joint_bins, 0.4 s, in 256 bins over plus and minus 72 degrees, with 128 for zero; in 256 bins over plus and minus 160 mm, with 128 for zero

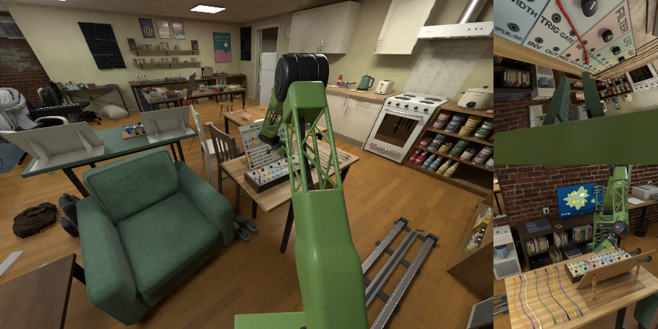R joints -3 41 98 -54 54 -49, 901 -114 925, 7 -65 -76, 100 3 6, 22. Torso joints 554. Base. Head -2 35. Camera 28 192 1493, 82 -3 -57, -3 -100 0

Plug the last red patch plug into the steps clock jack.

128 131 126 119 133 125 54 128 128 128 128 128 128
